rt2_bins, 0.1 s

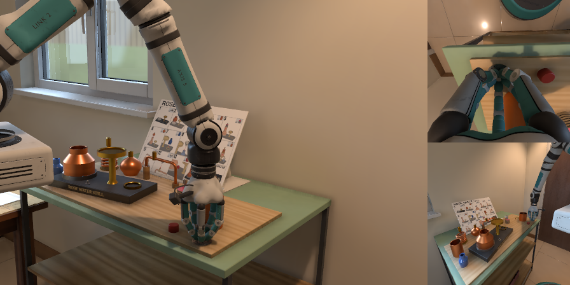R 493 -169 35, 0 0 -100, 67 74 0, 9, tips 0 -12 147, 11 -4 148, 7 10 147, -8 10 148, -12 -4 147. Base. Camera -105 -936 492, 62 75 -23, 78 -63 3

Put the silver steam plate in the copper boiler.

0 128 128 128 128 128 128 255 128 129 127 126 129 127 127 127 127 129 127 127 130 128 127 128 128 128
